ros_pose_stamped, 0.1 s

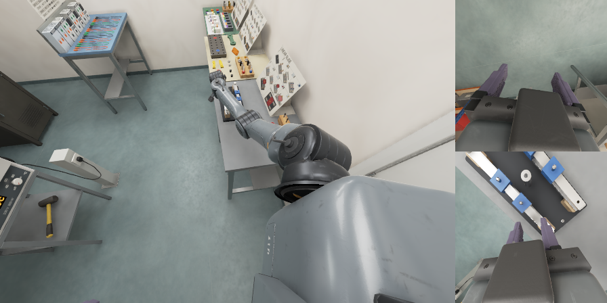R 375 -833 974, -8 -33 -94, -97 23 0, 39. L 580 277 969, 0 0 -100, 0 -100 0, 94. Base. Head -77 60. Camera 175 -64 1673, 11 -48 -87, -98 -22 0
right_pose: {position: {x: 0.3748, y: -0.8334, z: 0.9743}, orientation: {x: 0.612, y: -0.772, z: 0.106, w: 0.135}}
right_gripper: {position: 0.0389}
left_pose: {position: {x: 0.5802, y: 0.2769, z: 0.9690}, orientation: {x: -1.000, y: 0.000, z: 0.000, w: 0.001}}
left_gripper: {position: 0.0940}
base: {forward: 0.0000, left: 0.0000, turn_left: 0.000}
head: {pan: -1.350, tilt: 1.051}

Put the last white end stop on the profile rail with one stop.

right_pose: {position: {x: 0.3740, y: -0.8355, z: 0.9754}, orientation: {x: 0.612, y: -0.772, z: 0.106, w: 0.135}}
left_pose: {position: {x: 0.5792, y: 0.2750, z: 0.9687}, orientation: {x: -1.000, y: 0.000, z: 0.000, w: 0.000}}
base: {forward: 0.0046, left: 0.0384, turn_left: -0.002}
head: {pan: -1.349, tilt: 1.051}
